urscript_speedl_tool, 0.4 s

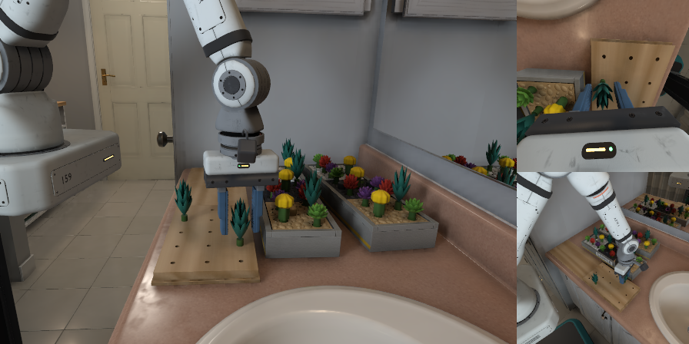R -24 247 531, 0 100 0, -98 0 -22, 41. Base. Camera 302, 1 28 96, 100 -2 0

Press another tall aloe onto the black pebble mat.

speedl(in_tool([0.001, 0.002, 0.001, 0.00, 0.00, 0.00]), a=5)
rq_move(255)
set_base([0.000, 0.000, 0.000])
